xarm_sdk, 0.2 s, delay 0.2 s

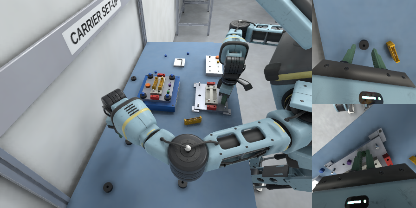R 325 33 29, 0 0 -100, -7 100 0, 12. L 590 459 50, 0 0 -100, -91 -40 0, 48. Base. Camera 195 707 670, 46 -53 -71, -81 -58 -9
right.set_servo_cartesian([324.9, 33.1, 29.1, -180.0, 0.1, -176.1])
right.set_gripper_position(95)
left.set_servo_cartesian([590.1, 458.5, 50.1, 179.9, -0.2, -66.2])
left.set_gripper_position(368)
base.move(0.0, 0.0, 0.0)

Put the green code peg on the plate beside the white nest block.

right.set_servo_cartesian([324.9, 33.1, 28.1, -180.0, 0.1, -176.1])
right.set_gripper_position(211)
left.set_servo_cartesian([590.0, 458.4, 50.2, 179.9, -0.1, -66.2])
